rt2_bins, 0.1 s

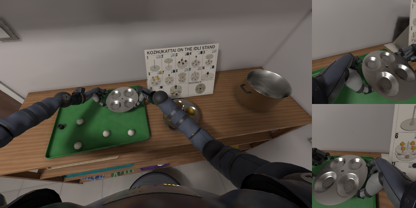R 580 87 46, 3 64 -77, 100 -4 0, 53, tips 14 1 124, 14 94 125, 6 44 72, -10 40 65, -21 39 58. L 587 257 46, -3 -64 -77, -100 4 0, 52, tips 15 -1 125, 16 -92 125, 7 -43 74, -10 -40 66, -21 -39 60. Base. Head -3 55. Camera 123 -3 642, 57 -4 -82, -6 -100 0

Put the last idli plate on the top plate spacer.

0 125 122 134 128 128 128 119 128 128 128 128 128 128 128 128 128 128 128 128 128 128 128 125 121 135 128 128 128 125 128 128 128 128 128 128 128 128 128 128 128 128 128 128 128 128 128 128 128 128
